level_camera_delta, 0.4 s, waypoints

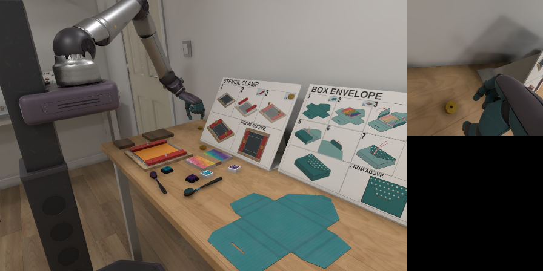R -64 345 1324, 4 100 2, 96 -3 -27, 26, tips 15 18 124, 15 75 125, 6 44 75, -10 40 66, -21 39 59. Base. Camera 419, -2 32 95, 100 8 0

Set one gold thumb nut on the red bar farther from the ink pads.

R517508518498492504500t500500500m500500500r500500500l501500499
